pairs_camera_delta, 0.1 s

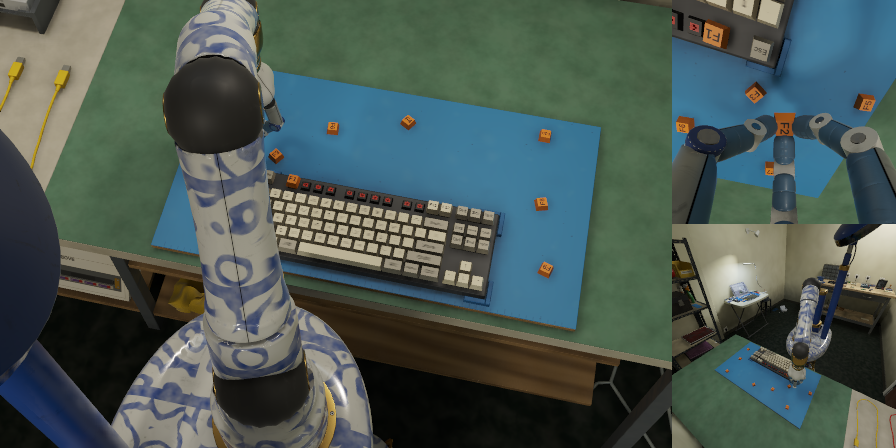R -126 -143 1421, 2 46 89, -90 -37 22, 9, tips 0 -15 147, 13 9 147, -6 4 146. Base. Camera 2132, -3 -46 -89

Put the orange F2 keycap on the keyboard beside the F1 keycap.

position x=+20 y=+15 z=-8 rotation rx=+0.3 ry=+11.7 rz=+22.2 grip=-9 thumb thumb_x=+0 thumb_y=+4 thumb_z=-2 index index_x=-4 index_y=-4 index_z=-3 middle middle_x=+2 middle_y=-1 middle_z=-2 | base forward=+0 left=+0 turn_left=+0.0
